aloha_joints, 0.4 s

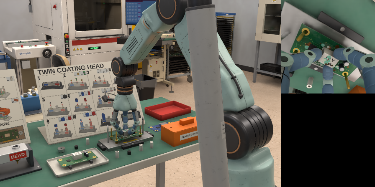R joints 8 21 104 2 45 95, 455 -66 907, 0 0 -100, -24 -97 0, 22, tips 0 -20 146, 16 9 146, -17 9 146. Torso joints 227. Base. Camera -362 715 1394, 66 -70 -29, -73 -69 0
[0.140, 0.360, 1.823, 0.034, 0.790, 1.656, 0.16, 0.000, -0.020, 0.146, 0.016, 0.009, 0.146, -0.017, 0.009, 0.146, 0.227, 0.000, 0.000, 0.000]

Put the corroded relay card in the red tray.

[0.143, 0.311, 1.803, 0.032, 0.858, 1.656, 0.03, 0.000, -0.013, 0.143, 0.006, 0.004, 0.142, -0.007, 0.005, 0.142, 0.227, 0.000, 0.000, 0.000]
